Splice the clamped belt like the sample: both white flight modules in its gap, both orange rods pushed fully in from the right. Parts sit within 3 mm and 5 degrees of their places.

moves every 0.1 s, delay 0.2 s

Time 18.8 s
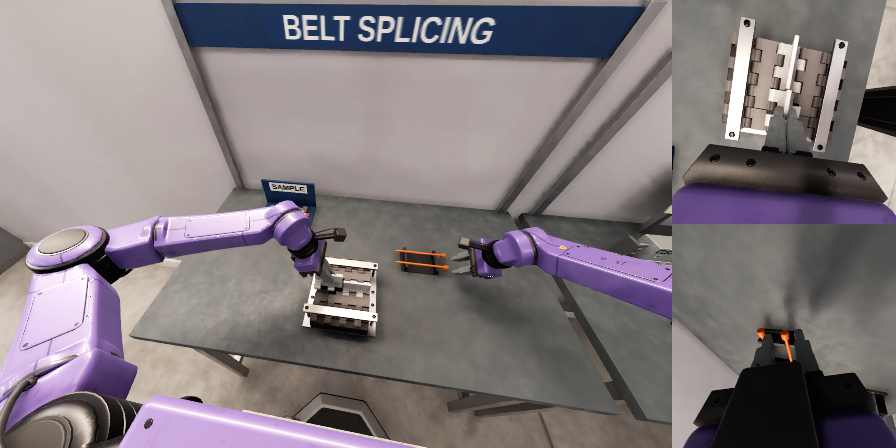C547 R590647342479591536488534407030e625557252 L494635325538592495487500401005e394577301

R499504501 L501503500
R498508503 L502507500500501500500
R496514505 L503510500
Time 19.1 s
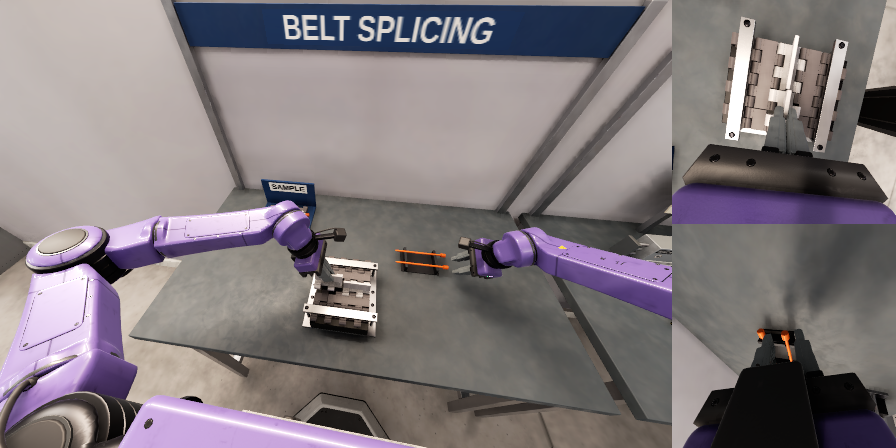C547 R590647342479591536487534407030e625557252 L494635325538592495487500401005e394577301

R495518507 L502512500
R495518507 L501513500
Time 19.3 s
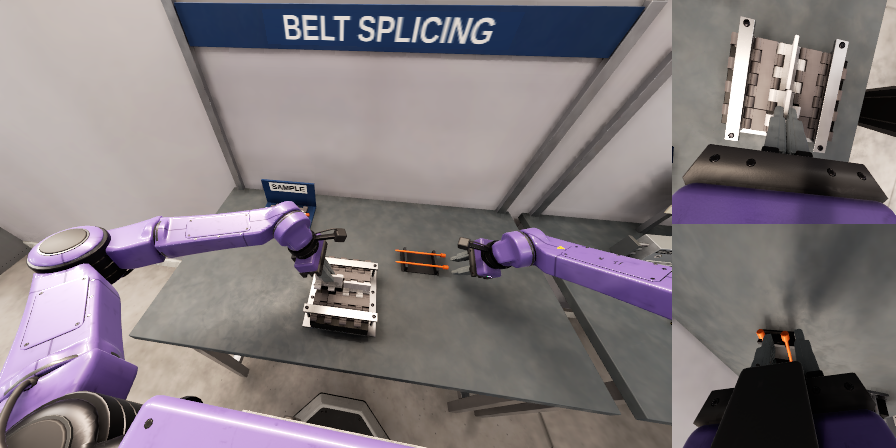C547 R590648343479591536488534407030e625558253 L495636325538592495487500401005e395577301

R496515506 L500513500
R497510504 L500511500
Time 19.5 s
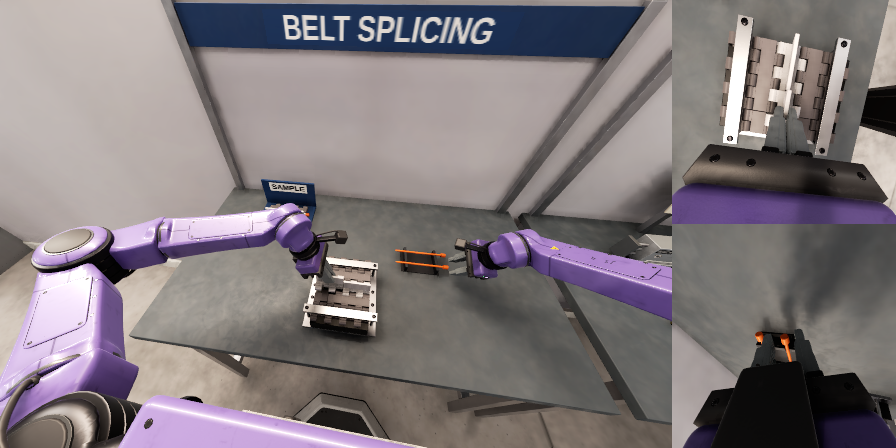C547 R589651343479591536487534407030e624558255 L495637325538592494486500401005e395578301

R499506503 L500508499
L500505499
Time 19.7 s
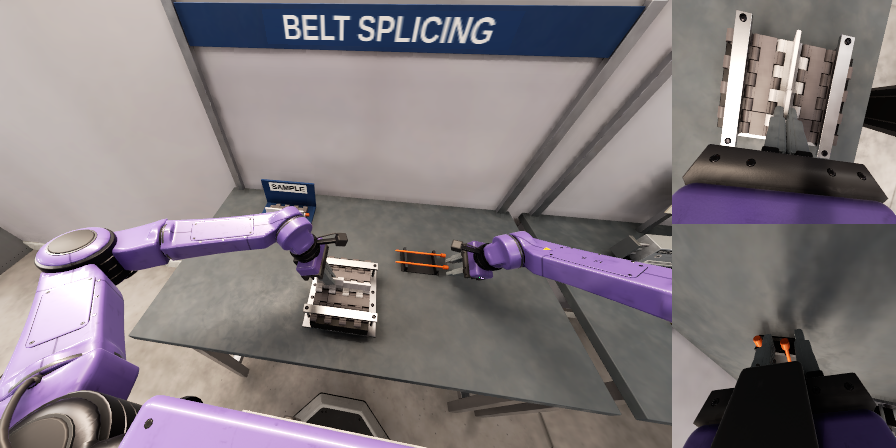C547 R588653344479591536487534407030e623559257 L495640325538592494486500401005e395579301

R500502500
hold
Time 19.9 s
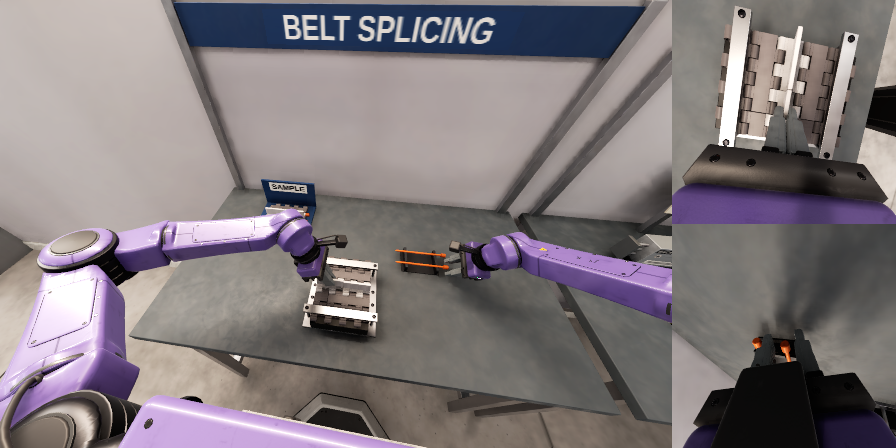C547 R588655345479591536487534407030e623560258 L495641325538592494486500401005e395579301

R500501500500500500494
hold
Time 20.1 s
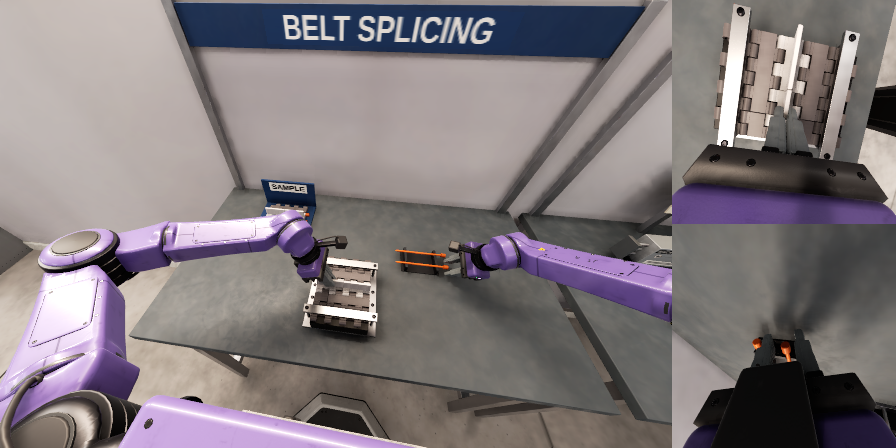C547 R588655345479591536487534407030e623560259 L495642325538592494486500401005e395579302

hold
hold
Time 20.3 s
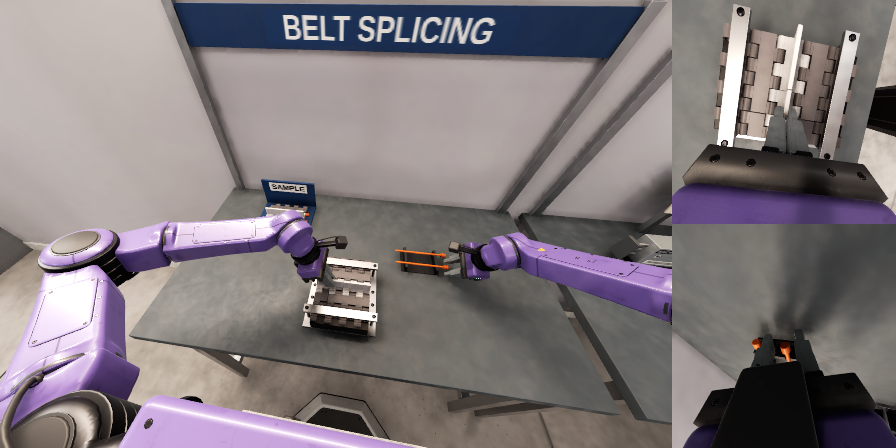C547 R588655345479591536487534407024e623560259 L495642325538592495486500401005e395579302

R500500500500500500476
hold
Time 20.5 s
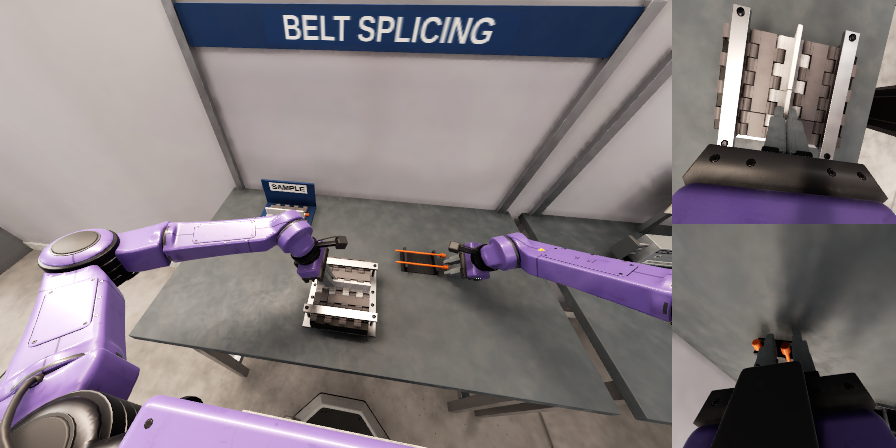C547 R588655345479591536487534407024e623560259 L495642325538592495486500401005e395579302

hold
hold
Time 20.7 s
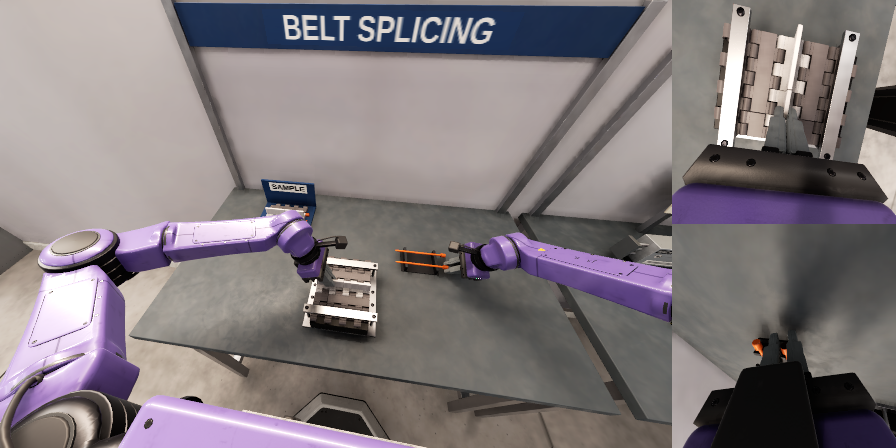C547 R588655345479591536487534407012e623560259 L495642325538592495486500401005e395579302

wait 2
R499494500 L500501500500500500525
R499487499
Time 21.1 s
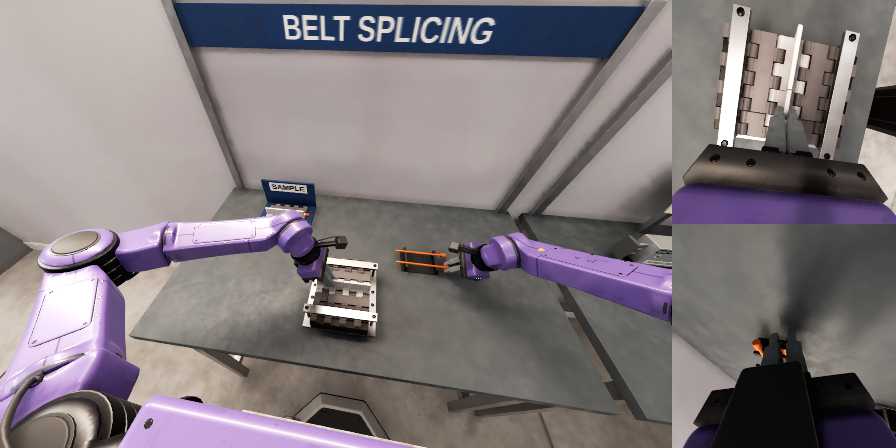C547 R588655345479591536487534407012e623560259 L495642325538592495486500401005e395579302

R497475495 L500500500
R494467487e504483483 L499498500
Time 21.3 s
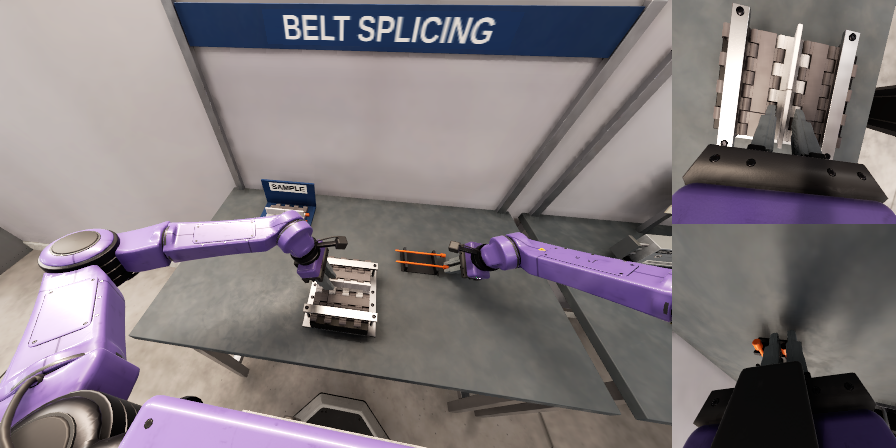C547 R588654345479591536487534407012e623560259 L495642325538592494486500401030e395579301

R486474471 L497493500
R478487455 L495486500500500500503
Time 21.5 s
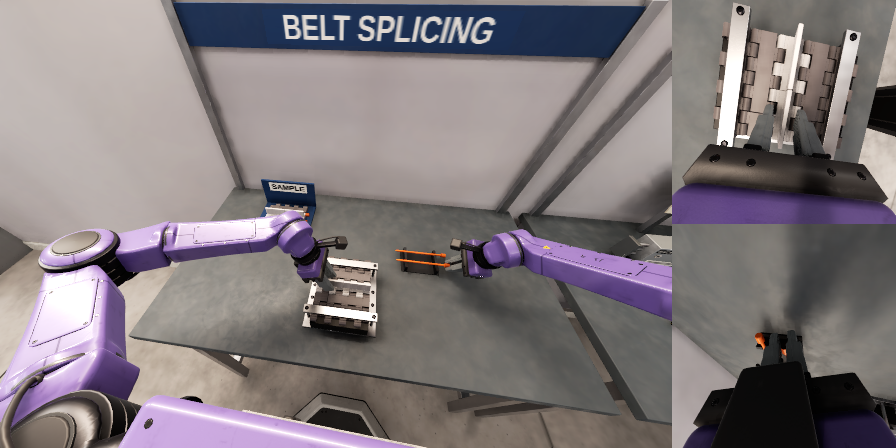C547 R588651345479591536487534407012e623559257 L495642325538592494486500401030e395579301

R471499444 L490474502500499500500
R468506442 L487462504500496499516
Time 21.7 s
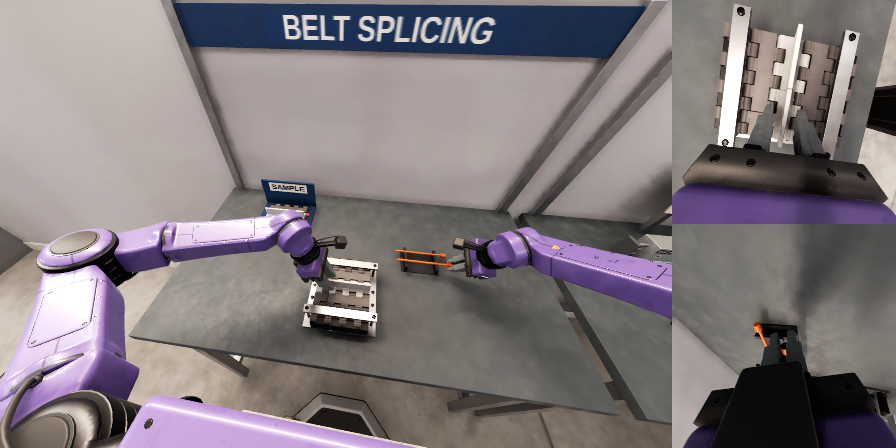C547 R586646340479591536487534407012e624556254 L495641325538592494486500401033e395579301

R464507453 L490457508500490498500
R463507467 L496459510500484497517
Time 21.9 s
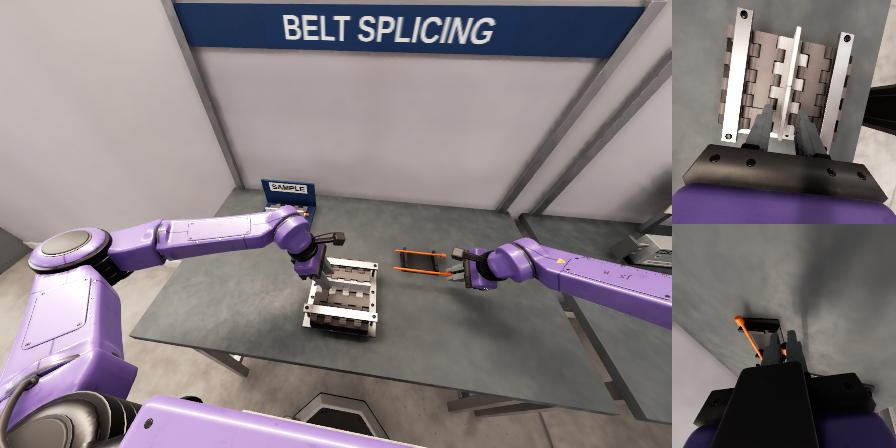C547 R582646331479591536487534407012e626554248 L493637326538592495487500401046e394578301

R467506482 L503465512500479496500
R473505493 L507470514500476495517
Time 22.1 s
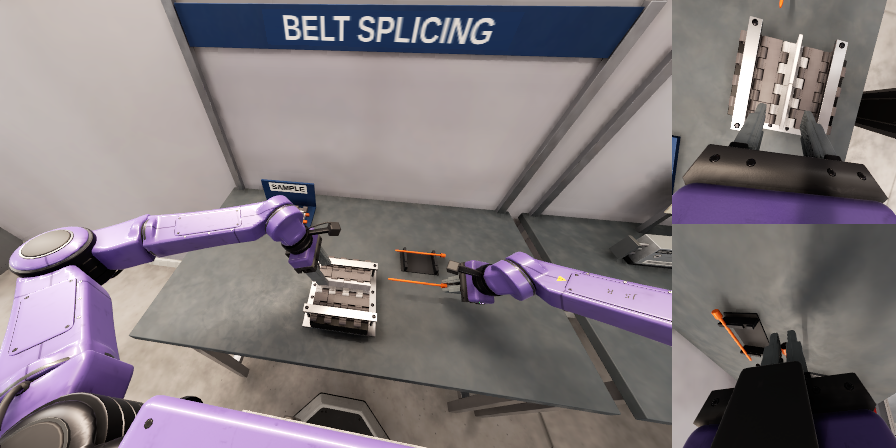C546 R576648324479591536487534407012e627555245 L491630327540592497492500400062e392575299

R481503498 L509474514501475495500e500497500
R488502500 L509475514501476495509
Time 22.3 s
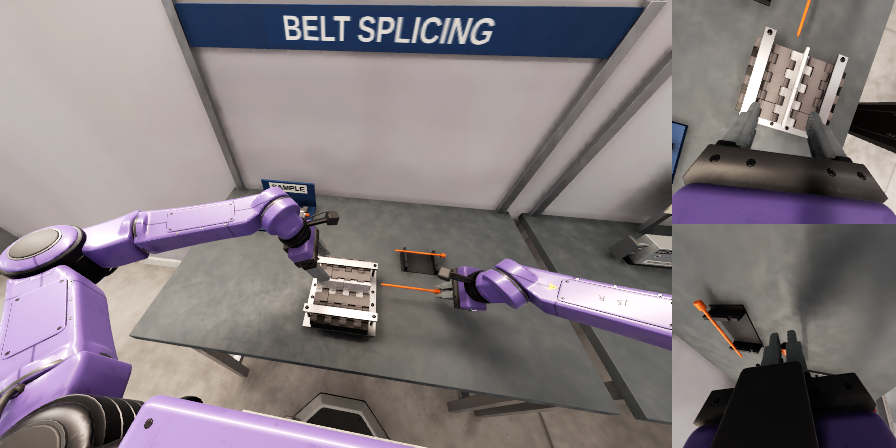C547 R571648321479591536487534407012e627554246 L492624329542591502504500400079e391574298

R494500500 L508478512501479496500
L507482510501483496500
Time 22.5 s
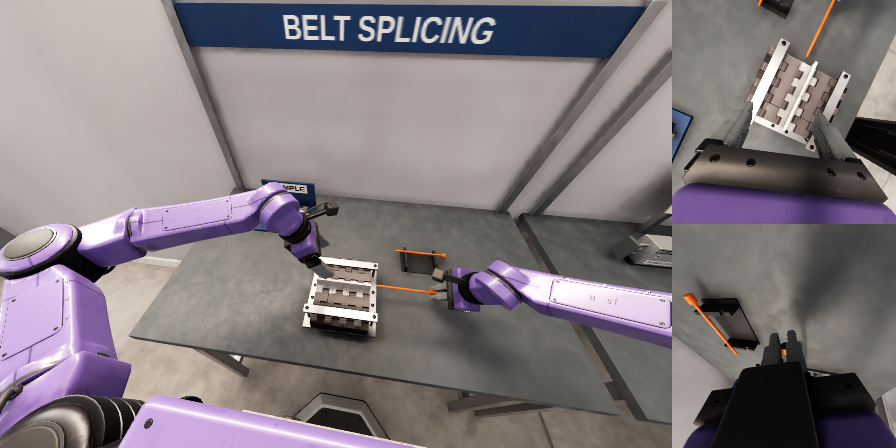C547 R568649321479591536487534407012e626553248 L493620331543590508517500402092e391573298

L505488507500488497500
L503492504500492498500
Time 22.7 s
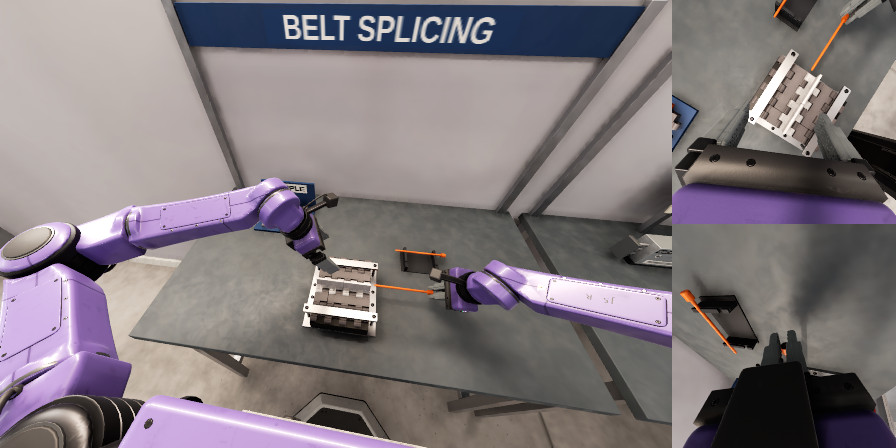C547 R567649321479591536487534407012e625553249 L495617333544589513529500404092e391572298

hold
hold
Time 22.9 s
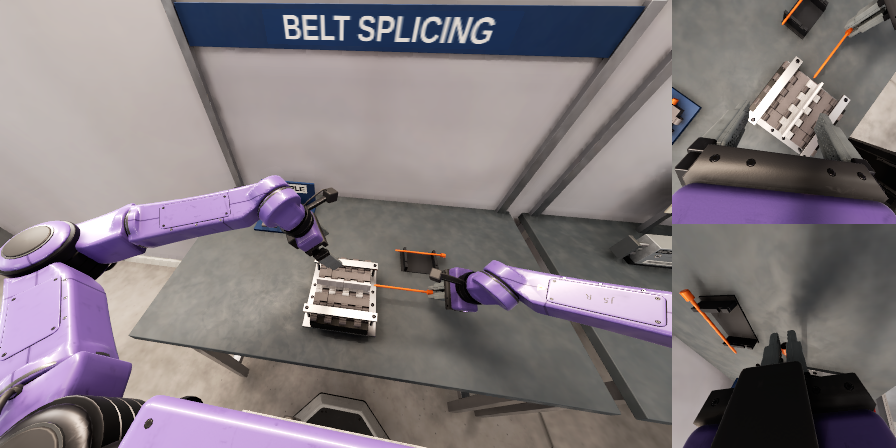C547 R567649321479591536487534407012e625553249 L495615334544588516535500406092e391572299

L500499500
hold
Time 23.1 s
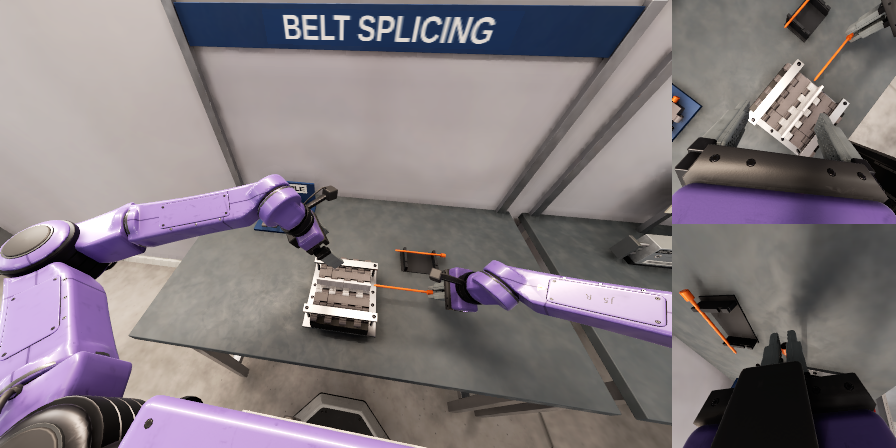C547 R567649321479591536487534407012e625553249 L496614334545588517537499407092e391571299

hold
R497500500
R493500501
R489500501
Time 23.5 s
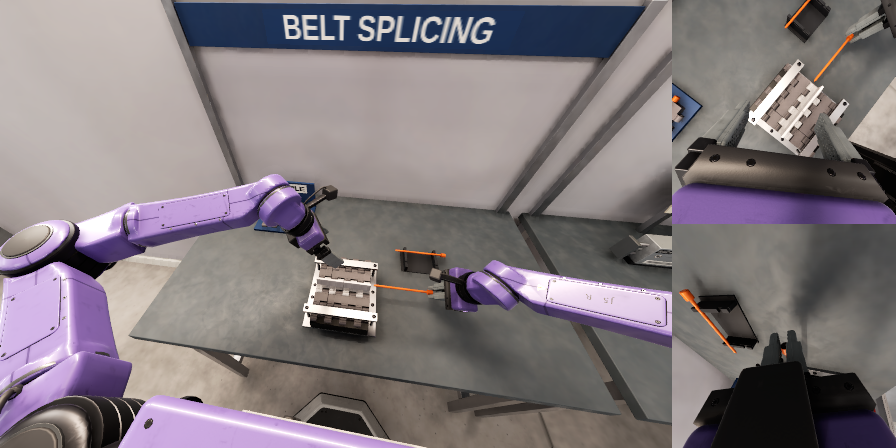C547 R567649321479591536487534407012e625553249 L496614334545588518537500407092e391571299

R486500502
R480499503
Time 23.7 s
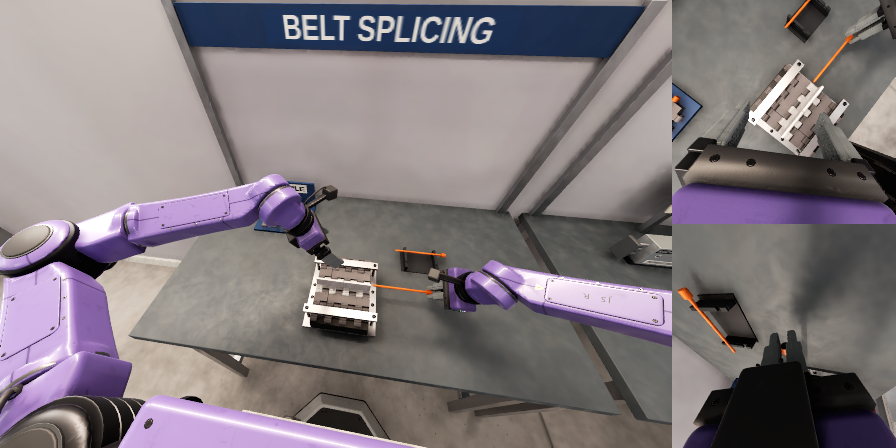C547 R566649321479591536488534407012e625553250 L496614334545588518537500407092e391571299

R474500503
R467500504
